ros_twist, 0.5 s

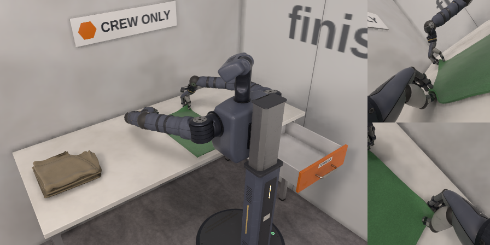R 708 -129 826, -17 -3 -98, 97 17 -18, 14, tips 15 32 124, 21 61 125, 4 62 125, -12 61 122, -27 62 109. L 704 120 831, 18 -56 -81, -25 77 -59, 11, tips 15 -34 124, 21 -59 125, 4 -60 125, -13 -60 122, -28 -62 109. Base. Camera -920 952 1877, 72 -46 -51, -56 -83 -4

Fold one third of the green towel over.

right_twist: {linear: {x: 0.007, y: -0.002, z: 0.003}, angular: {x: 0.00, y: 0.00, z: 0.00}}
right_gripper: {position: 0.031}
right_thumb: {thumb_x: 0.000, thumb_y: -0.008, thumb_z: 0.000}
right_index: {index_x: -0.001, index_y: 0.014, index_z: 0.000}
right_middle: {middle_x: 0.000, middle_y: 0.014, middle_z: -0.001}
right_ring: {ring_x: 0.000, ring_y: 0.015, ring_z: 0.000}
right_little: {little_x: -0.001, little_y: 0.015, little_z: 0.000}
left_twist: {linear: {x: -0.001, y: 0.002, z: 0.002}, angular: {x: 0.00, y: 0.00, z: 0.00}}
left_gripper: {position: 0.023}
left_thumb: {thumb_x: 0.000, thumb_y: 0.004, thumb_z: 0.000}
left_index: {index_x: 0.000, index_y: -0.010, index_z: 0.000}
left_middle: {middle_x: 0.000, middle_y: -0.009, middle_z: 0.000}
left_ring: {ring_x: 0.000, ring_y: -0.008, ring_z: 0.000}
left_little: {little_x: 0.000, little_y: -0.009, little_z: 0.000}
cmd_vel: {linear: {x: 0.000, y: 0.000}, angular: {z: 0.000}}
